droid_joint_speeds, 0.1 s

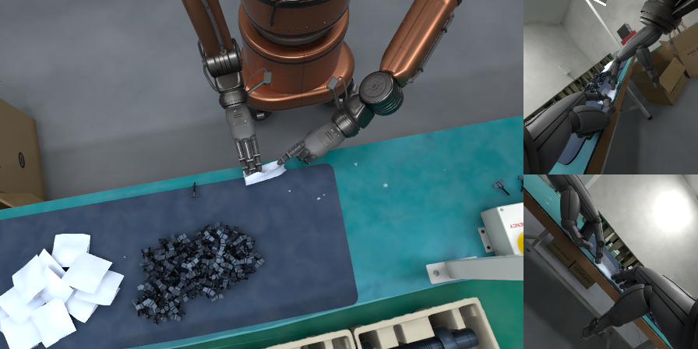R joints 9 64 -12 103 -16 -53 -3, 594 -216 -13, 45 6 -89, 89 2 45, 81, tips 13 -11 103, 18 90 104, 4 93 104, -10 90 102. L joints 17 98 54 53 -29 25 -59, 615 -116 -14, 0 -42 -91, -53 77 -36, 0, tips 28 -65 79, 24 -92 102, 4 -34 54, -8 -31 49. Torso joints 69. Camera 868 -199 707, -29 -1 -96, 17 98 -6

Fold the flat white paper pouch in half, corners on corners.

[0.00, 0.00, 0.00, 0.00, 0.00, 0.00, 0.00, 0.07, 0.000, 0.000, 0.000, 0.000, 0.000, 0.000, 0.001, -0.014, 0.005, -0.010, -0.012, -0.008, 0.00, 0.00, 0.00, 0.00, 0.00, 0.00, 0.00, 1.00, 0.000, 0.000, 0.000, 0.000, 0.000, 0.000, 0.000, 0.000, 0.000, 0.000, 0.000, 0.000, 0.000]
